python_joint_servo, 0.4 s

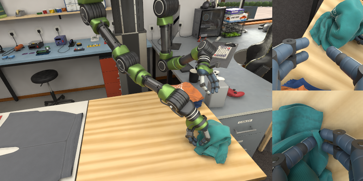R joints -31 47 37 25 -37 147, 704 192 19, 13 15 -98, -63 -75 -19, 6, tips 0 -10 146, 12 13 147, -12 13 147. L joints 27 -2 130 50 -88 91, 531 327 167, 63 12 -77, 37 -91 16, 26, tips 0 22 146, 12 -21 147, -12 -21 146. Torso joints 581. Base. Camera 1134 -121 632, -83 9 -55, 15 99 -7
right.servo_j([-0.535, 0.825, 0.649, 0.435, -0.653, 2.571])
right.gripper.move(0.006)
right.move_thumb(0.000, -0.010, 0.146)
right.move_index(0.012, 0.013, 0.147)
right.move_middle(-0.012, 0.013, 0.147)
left.servo_j([0.471, -0.037, 2.273, 0.880, -1.541, 1.589])
left.gripper.move(0.026)
left.move_thumb(0.000, 0.022, 0.146)
left.move_index(0.012, -0.021, 0.147)
left.move_middle(-0.012, -0.021, 0.146)
torso.move(0.581)
base.move(0.000, 0.000, 0.000)

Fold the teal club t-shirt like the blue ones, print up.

right.servo_j([-0.537, 0.831, 0.630, 0.446, -0.634, 2.559])
right.gripper.move(0.000)
right.move_thumb(0.000, -0.008, 0.146)
right.move_index(0.012, 0.004, 0.147)
right.move_middle(-0.012, 0.003, 0.147)
left.servo_j([0.471, -0.036, 2.271, 0.880, -1.541, 1.589])
left.gripper.move(0.025)
